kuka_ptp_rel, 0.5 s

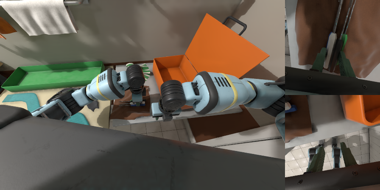R joints 106 24 -97 122 76 -86 85, 354 -57 851, 1 -1 -100, 25 -97 1, 39. L joints 75 22 -62 106 55 -107 172, 443 82 816, 0 -1 -100, 97 23 0, 31. Torso joints 414. Base. Head 9 57. Camera 179 11 1307, 53 9 -84, 16 -99 0

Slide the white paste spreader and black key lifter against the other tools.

L: PTP_REL {A1 -0.43, A2 0.13, A3 -0.22, A4 -0.27, A5 -0.48, A6 0.57, A7 -0.31}
L: GRIP(27.2)
